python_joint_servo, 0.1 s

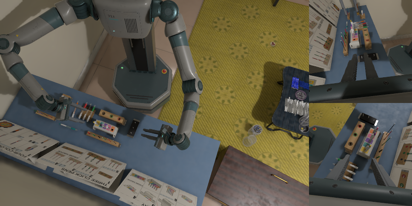R joints 94 52 -114 99 -63 51 -60, 595 -223 159, -2 50 -86, 100 4 0, 67. L joints 49 25 -25 66 93 -102 101, 666 161 176, -21 -79 -57, -97 26 0, 20. Torso joints 759. Base. Camera 958 301 1552, -33 -7 -94, -11 99 -4
right.servo_j([1.644, 0.910, -1.981, 1.734, -1.104, 0.886, -1.043])
right.gripper.move(0.067)
left.servo_j([0.860, 0.439, -0.444, 1.148, 1.631, -1.786, 1.754])
left.gripper.move(0.020)
torso.move(0.759)
base.move(0.000, 0.000, 0.000)

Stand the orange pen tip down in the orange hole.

right.servo_j([1.540, 0.893, -1.874, 1.531, -0.936, 1.180, -1.595])
base.move(0.000, 0.000, -0.001)
